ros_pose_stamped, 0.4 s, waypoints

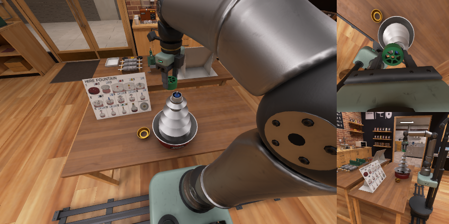R 392 68 434, 0 0 -100, 71 -71 0, 55. Base. Camera 8 138 710, 63 -10 -77, -16 -99 0
pose: {position: {x: 0.3922, y: 0.0675, z: 0.4338}, orientation: {x: -0.924, y: -0.383, z: -0.001, w: 0.001}}
gripper: {position: 0.0554}
base: {forward: 0.0000, left: 0.0000, turn_left: 0.000}

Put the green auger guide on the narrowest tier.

pose: {position: {x: 0.3905, y: 0.0358, z: 0.4187}, orientation: {x: -0.924, y: -0.383, z: 0.000, w: -0.001}}
gripper: {position: 0.0454}
base: {forward: 0.0000, left: -0.0001, turn_left: 0.000}
